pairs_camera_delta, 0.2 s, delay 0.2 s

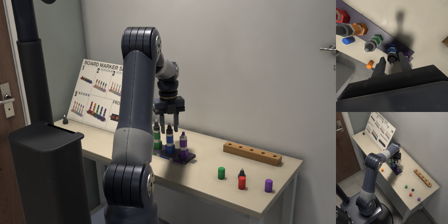R 5 65 1436, 3 93 36, 97 -12 22, 39. Base. Camera 693, -3 -93 -37

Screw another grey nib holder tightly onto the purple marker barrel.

position x=+0 y=-27 z=-11 rotation rx=+0.2 ry=-1.1 rz=-0.1 | base forward=+0 left=+0 turn_left=+0.0
